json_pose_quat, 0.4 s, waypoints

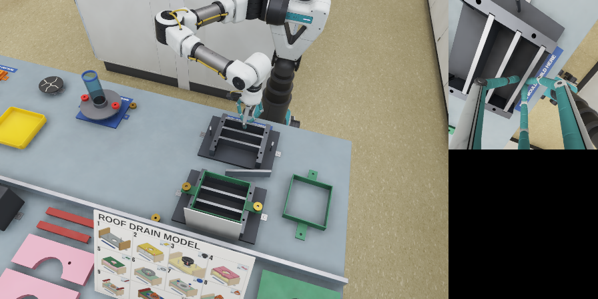R 469 -98 889, 1 -1 -100, -100 2 -1, 11, tips 0 -16 198, 7 7 197, -6 7 197. Base. Camera 1268 -13 1861, -55 -11 -83, -27 96 5
{"arm": {"position": [0.469, -0.098, 0.889], "rotation": [0.001, 0.701, -0.713, 0.008], "gripper": 0.011, "thumb": [0.000, -0.016, 0.198], "index": [0.007, 0.007, 0.197], "middle": [-0.006, 0.007, 0.197]}, "base": [0.000, 0.000, 0.000]}

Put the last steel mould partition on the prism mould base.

{"arm": {"position": [0.469, -0.099, 0.890], "gripper": 0.022, "thumb": [0.000, -0.019, 0.199], "index": [0.015, 0.009, 0.199], "middle": [-0.015, 0.010, 0.200]}}
